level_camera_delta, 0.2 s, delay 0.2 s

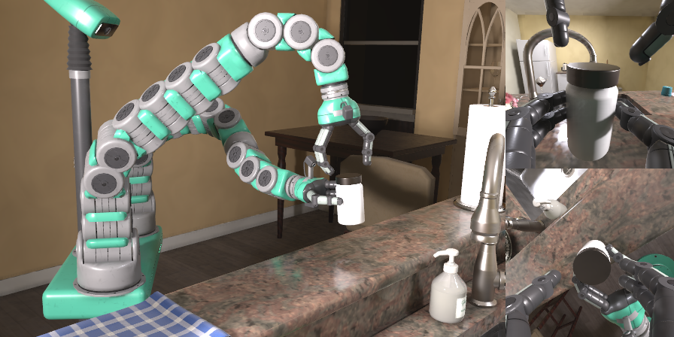R 215 240 1229, 21 98 -7, -96 20 -19, 73, tips 0 -45 145, 12 45 146, -12 45 146. L 221 320 1232, 65 -5 -76, -76 6 -65, 52, tips 0 36 145, 12 -33 146, -12 -33 146. Camera 430, 0 20 98, 100 -2 0

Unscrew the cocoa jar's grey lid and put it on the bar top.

R503515498503501509487t500506500i500492500m500492500 L500500500500500500485t500468489i500526492m500528492
